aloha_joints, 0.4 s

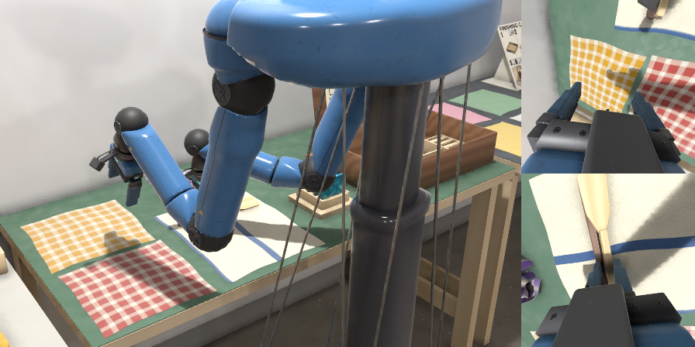R joints -27 13 94 -12 -111 126, 470 -69 829, 2 -22 -98, -97 22 -7, 23. L joints -3 12 118 4 -105 -97, 550 171 964, 41 -10 -90, -88 20 -43, 94. Torso joints 673. Base. Camera -680 1035 1678, 60 -68 -42, -75 -66 -1
[-0.061, 0.210, 2.064, 0.077, -1.838, -1.701, 1.00, -0.468, 0.225, 1.637, -0.217, -1.938, 2.194, 0.25, 0.673, 0.000, 0.000, 0.000]

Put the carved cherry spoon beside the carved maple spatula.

[-0.061, 0.209, 2.065, 0.077, -1.838, -1.701, 1.00, -0.474, 0.218, 1.665, -0.228, -1.943, 2.196, 0.30, 0.673, 0.000, 0.000, 0.000]
